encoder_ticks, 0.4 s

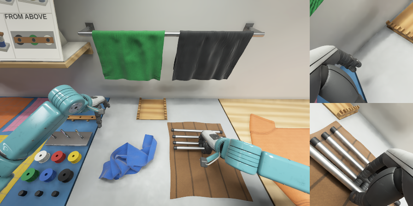R joints 38 56 -59 138 15 -82 71, 410 -207 785, 1 1 -100, 100 -1 1, 9, tips 15 35 123, 21 58 125, 5 59 125. L joints 44 41 -33 116 31 -88 41, 539 241 853, 0 0 -100, -100 0 0, 96, tips 15 12 123, 21 -106 124, 4 -106 125. Torso joints 233. Base. Head 0 45. Camera 181 0 1289, 71 0 -71, 0 -100 0
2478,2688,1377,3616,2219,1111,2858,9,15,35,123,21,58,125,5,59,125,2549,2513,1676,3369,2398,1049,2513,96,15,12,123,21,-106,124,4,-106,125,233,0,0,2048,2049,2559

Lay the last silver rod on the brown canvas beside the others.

2474,2686,1376,3609,2216,1116,2858,0,17,52,117,20,47,121,5,54,123,2550,2513,1676,3369,2398,1049,2513,96,15,12,123,21,-106,124,4,-106,125,233,0,0,2048,2050,2559
